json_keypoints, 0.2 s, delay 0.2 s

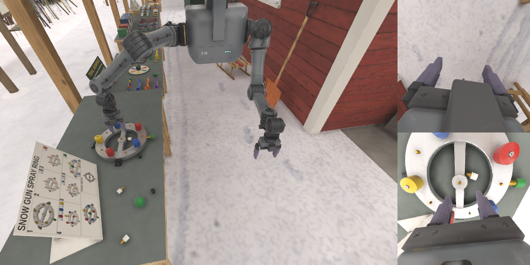R 330 -596 115, 0 0 -100, -29 96 0, 54. L 542 206 48, 0 0 -100, 0 -100 0, 94. Base. Camera 1157 -175 832, -73 4 -69, 8 100 -3
{"right": {"points": [330.3, -595.8, 235.0, 341.2, -631.3, 115.1, 319.7, -560.3, 115.0]}, "left": {"points": [542.2, 206.0, 168.0, 542.3, 149.0, 48.0, 542.3, 263.0, 48.0]}, "base": [0.0, 0.0, 0.000]}

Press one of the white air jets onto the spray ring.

{"right": {"points": [330.6, -595.8, 234.9, 341.4, -631.3, 114.9, 319.9, -560.3, 115.0]}, "left": {"points": [542.3, 206.0, 167.7, 542.4, 149.0, 47.7, 542.4, 263.0, 47.7]}, "base": [9.8, 0.0, 0.004]}
